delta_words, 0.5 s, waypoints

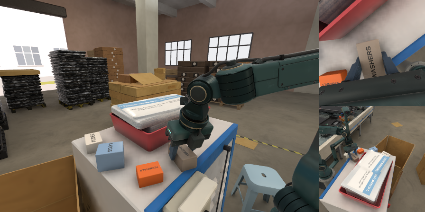R 65 260 367, -12 94 32, 94 0 35, 47. Camera 1412, 0 29 96, 100 0 0

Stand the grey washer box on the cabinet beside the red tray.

R right 17 up 31 away 13 tipaway 0 close 11
